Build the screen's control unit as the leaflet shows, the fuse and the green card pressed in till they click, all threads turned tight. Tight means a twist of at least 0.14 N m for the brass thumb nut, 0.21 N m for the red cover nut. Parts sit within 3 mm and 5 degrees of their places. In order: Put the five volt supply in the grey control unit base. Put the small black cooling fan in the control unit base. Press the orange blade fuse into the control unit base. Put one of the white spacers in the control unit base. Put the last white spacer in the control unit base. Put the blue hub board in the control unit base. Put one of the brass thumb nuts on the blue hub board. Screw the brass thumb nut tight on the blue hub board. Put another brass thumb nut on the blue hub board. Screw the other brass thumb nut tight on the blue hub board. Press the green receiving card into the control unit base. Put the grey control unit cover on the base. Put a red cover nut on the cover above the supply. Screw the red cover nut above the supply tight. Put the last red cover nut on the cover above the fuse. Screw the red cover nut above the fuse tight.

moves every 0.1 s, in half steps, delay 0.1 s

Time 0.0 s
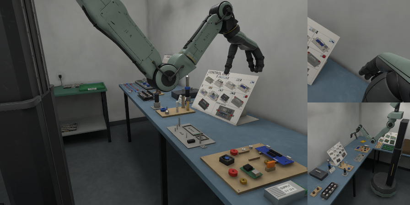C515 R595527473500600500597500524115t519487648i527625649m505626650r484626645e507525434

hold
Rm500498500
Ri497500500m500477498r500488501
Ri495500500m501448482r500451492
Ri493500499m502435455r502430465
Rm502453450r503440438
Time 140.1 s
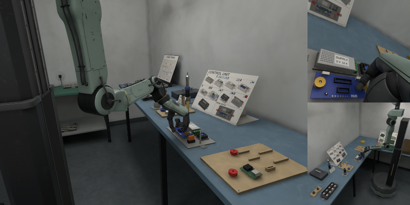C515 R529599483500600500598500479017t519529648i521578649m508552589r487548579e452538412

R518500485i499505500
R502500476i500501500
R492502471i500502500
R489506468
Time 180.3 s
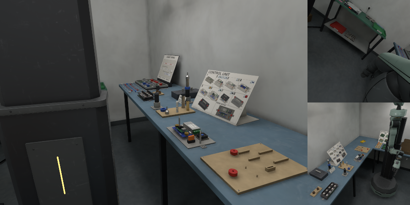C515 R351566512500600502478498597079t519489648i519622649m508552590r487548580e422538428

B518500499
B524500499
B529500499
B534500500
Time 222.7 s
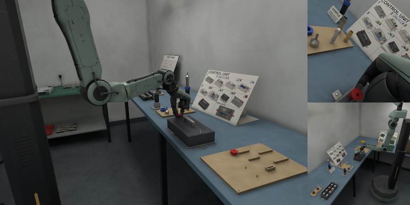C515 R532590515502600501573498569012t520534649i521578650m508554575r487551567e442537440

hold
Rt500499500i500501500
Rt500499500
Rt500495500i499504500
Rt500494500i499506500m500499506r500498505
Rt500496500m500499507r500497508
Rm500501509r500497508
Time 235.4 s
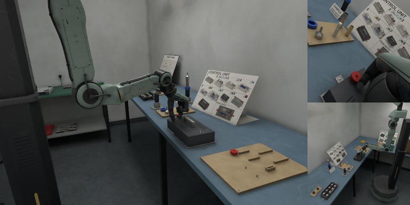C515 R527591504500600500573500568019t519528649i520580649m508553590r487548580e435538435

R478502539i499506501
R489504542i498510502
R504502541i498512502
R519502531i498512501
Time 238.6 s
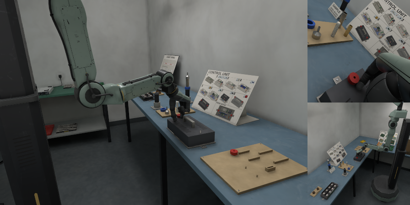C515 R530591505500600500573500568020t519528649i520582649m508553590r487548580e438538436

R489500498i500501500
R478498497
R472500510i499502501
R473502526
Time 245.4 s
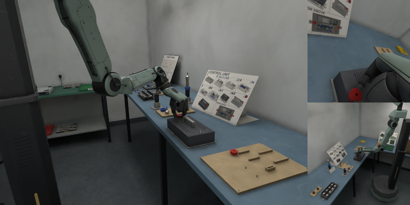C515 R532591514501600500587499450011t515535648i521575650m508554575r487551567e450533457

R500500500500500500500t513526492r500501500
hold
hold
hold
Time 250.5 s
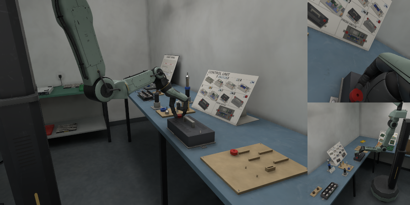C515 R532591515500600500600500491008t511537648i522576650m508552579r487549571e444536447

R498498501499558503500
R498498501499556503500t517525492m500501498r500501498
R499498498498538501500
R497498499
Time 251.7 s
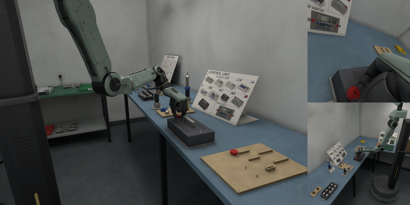C515 R531591513500600499586499450007t518538648i521575649m508553576r487552567e450533457

R506498513t499500500i500501500m500499500
R506498513503500501500t500499500m500499500
R508498510
R504500507502500499500t503500500i500499500
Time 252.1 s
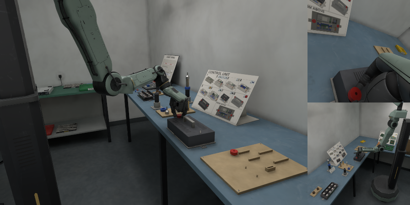C515 R532591514499600499586500449011t515535648i521578650m508553576r487552567e451533458

Rt503500500i500500499
Rt504496500i499504500m500500502r500499501
Rt504493500i499507500r500498506
Rt504492500i499508500m500498509
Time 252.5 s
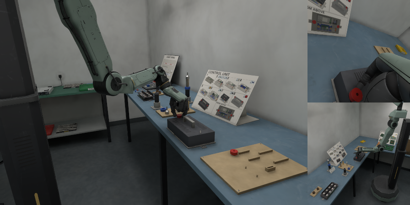C515 R532591515500600500586500449017t518531648i520582650m508553577r487550569e451533458

Rt502496500i500504500m500498509r500499506
Rt500499500i500500501m500499509r500499507
Ri500498500m500500503r500499506
Rm500501502
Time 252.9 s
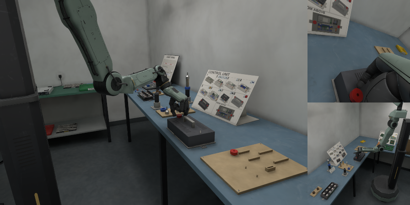C515 R532591515500600500586500449023t520527648i520586650m508551587r487549578e451533458

Rm500501502r500500502
R500492500500492500500
R500482500500480500500m500501502
R499470498500468500500
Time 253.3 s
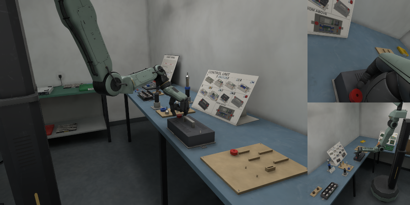C515 R532590515500600500588500453022t520527648i520585650m508552589r487549580e451533458

R499460498500456500500
R500458500500454500500
R500466500500460500500
R500478500502474499500
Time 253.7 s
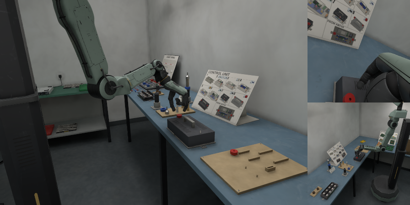C515 R532582515500600500599500483023t520527648i520585650m508552589r487549580e447535451

hold
hold
hold
hold
R500504500500486500500
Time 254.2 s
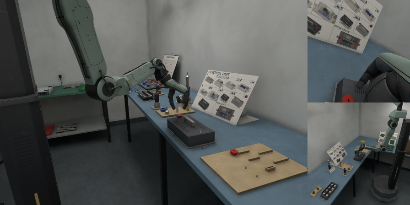C515 R532580515500600500600500491023t520527648i520585650m508552589r487549580e445536449

R500508500498468501500
R500512500500452500500
R500514500502442499500
R499516498502440499500
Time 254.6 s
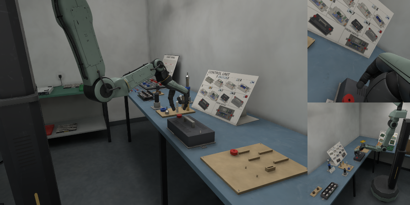C515 R532582515500600499599500513023t520527648i520585650m508552589r487549580e444536446

R502514499500442500500
R500516500500444500500
R500518500503450501500
R500524500503462501500
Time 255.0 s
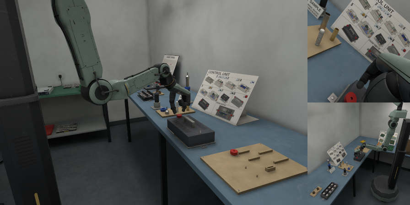C515 R532586515500600499581501558023t520527648i520585650m508552589r487549580e443537441

R500530500502482499500
R500528500500494500500
hold
R500502500
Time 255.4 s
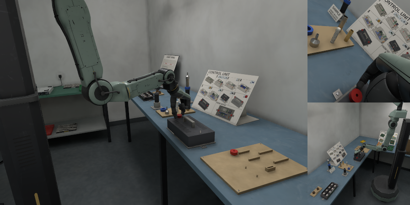C515 R532591515500600499573501568023t520527648i520585650m508552589r487549580e443537441

hold
hold
Rt500502500i500498500
Rt500504500i500496500
hold
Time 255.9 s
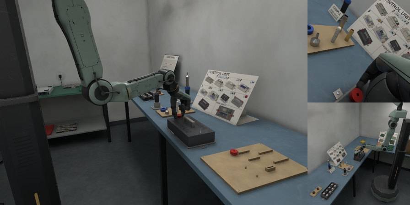C515 R532591515500600500573501568021t520528648i520584650m508552589r487549580e443537441

Rt500503500i501496500
Rt500503500i501496500
hold
Rt500503500i500496500
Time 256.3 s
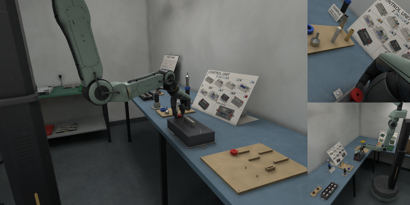C515 R532591515500600500573501568014t520533648i521579650m508552589r487549580e443537441

Rt499503500i499501500
hold
Rt500503499i500495499
Rt502515496i503482495m500500497r500500497
Rt503526491i505472490m500499496r500500496
Rt503530489i505469488
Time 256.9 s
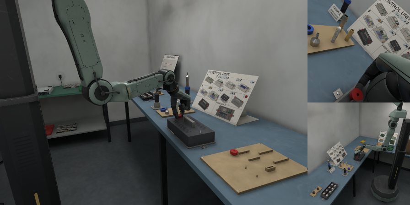C515 R532591515500600500573501568010t520535648i521577650m508553588r487549578e443537441

Rt503530489m500500496r500500497
Rm500500496r500500497
Rm500500496r500500497
Rm500500496r500500497
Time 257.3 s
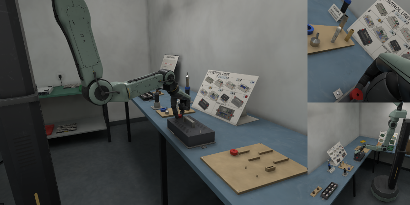C515 R532591515500600500573500568009t519536648i521576649m508552582r487549573e443537441

R500498500500510500500m500500496r500501497
R500498500500528500500
R500500500500540500500m500500497r500501497
R501500497500542500500
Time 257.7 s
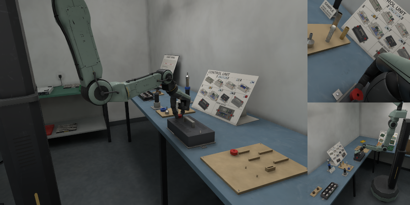C515 R532591515499600500582501558009t517536648i521576649m508552579r487550571e443537441

R501498497500542500500t508530489m500501498r500501498
R501498497499544498500
R502498495499534498500t513529489m500502499r500502499
R502498495498518501500
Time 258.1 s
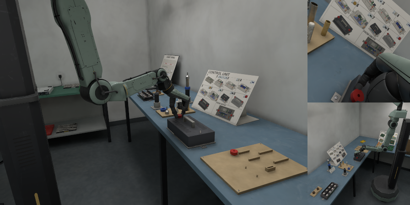C515 R532591515500600501596500529009t510536647i523575649m508553576r487551568e442537443

Rt517530490
hold
R500498494t519531489i503473489
R499500498500500500500
hold
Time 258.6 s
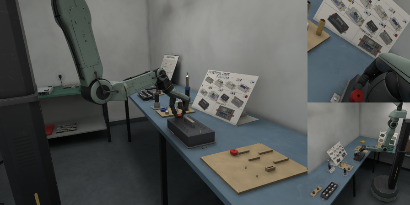C515 R532591515500600500596500527010t511536647i523574649m508554576r487552568e442537443

Rt520531489
hold
Rt515528491i501474489
R499498498t509513497i500489496
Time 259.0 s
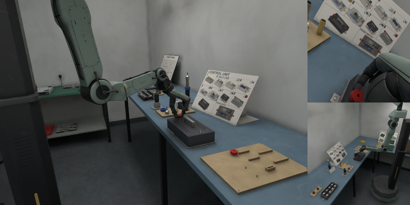C515 R532591515500600500596500528010t512536647i525574650m508554576r487552568e442537443

R501498496498504501500t501500500i501500500
R500500494t501500500i501500500
R500500494t500499500i500501500
hold
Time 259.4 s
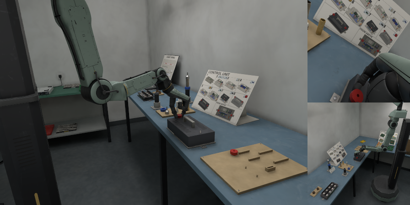C515 R532591515500600500596500527012t511534647i525576650m508554576r487552568e442537443

R499500498500502500500t500498500i500500499
Rt501494500i499504500m500499502r500499502
Rt505493501i498508500m500499506r500498506
Rt506495501i497509500m500500507r500499506
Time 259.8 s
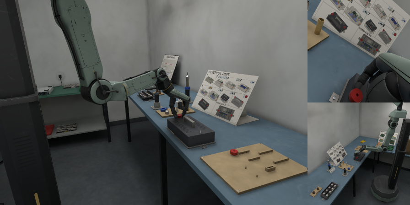C515 R532591515500600500597500526016t511532647i524579650m508554576r487552568e442537443

Rt506498501i497504500m500500507r500499507
Ri498500500m499500507r500499506
Rt502500500i498498500m499499506r500498505
R500492500500492500500
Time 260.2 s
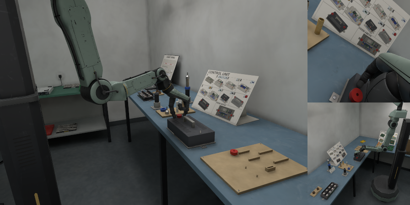C515 R532591515500600500597500526024t518527649i521586650m508553586r487549577e442537443

R500480500500480500500
R500468500500466500500t501500500m500500501r500500501
R500460500500454500500
R500460500500454500500
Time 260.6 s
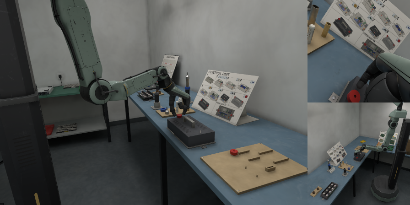C515 R532586515500600500590500544023t519527648i520586650m508552589r487548580e442537442

R502466499500462500500
R502478499500476500500
hold
R500498500
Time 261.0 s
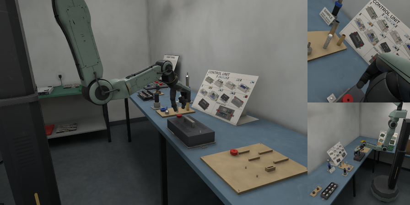C515 R532580515501600499577500564023t519527648i520586650m508552589r487549580e444537442

R500500500501500502500
hold
Rt500499500i500501500
R505494490
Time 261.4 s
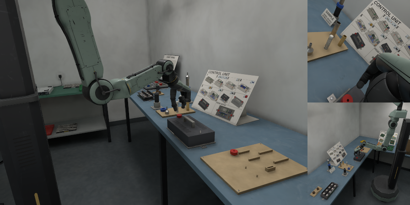C515 R532580515500600500577500564023t519527648i520586650m508552589r487549580e444537442

R512484475500496500500
R526486453500492500500
R541498429500490500500
R549506415500490500500
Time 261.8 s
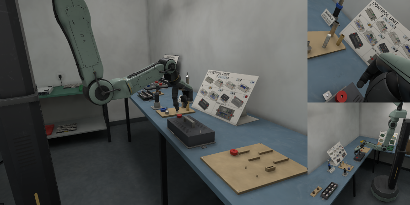C515 R537578507500600500574500567024t519526648i520587650m508552589r487549580e445537440

R552510412500488500500
R552510412500488500500
R552510412500488500500
R550512411498488501500
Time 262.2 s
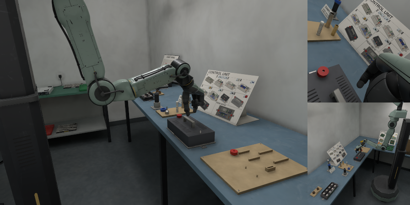C515 R546579490500600501568500573024t519526648i520587650m508552589r487549580e449536438

R550512411498488501500
R550512413497488499500
R552512412499490498500
R552512410500490500500
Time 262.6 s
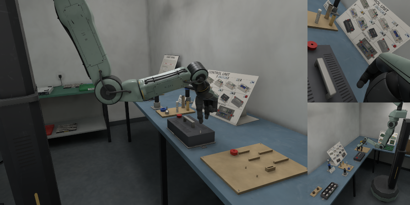C515 R559583468500600500560500580024t519526648i520587650m508552589r487549580e461534434

R550510411498488501500
R550510413498488501500
R552512412498488501500
R549514415500488500500
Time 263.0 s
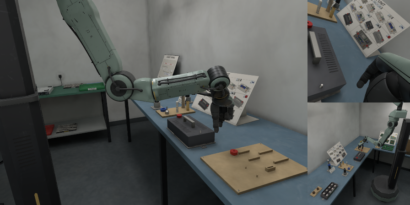C515 R569585451500600500554500584024t519526648i520587650m508552589r487549580e471530429

R546516419499490498500
R535520437497492499500
R522522461
R509516484500498500500
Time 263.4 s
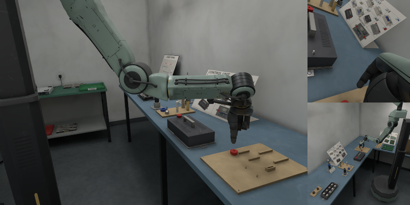C515 R578589434500600501546500589024t519526648i520587650m508552589r487549580e485522421

R502506495
R500502500497500499500
hold
hold
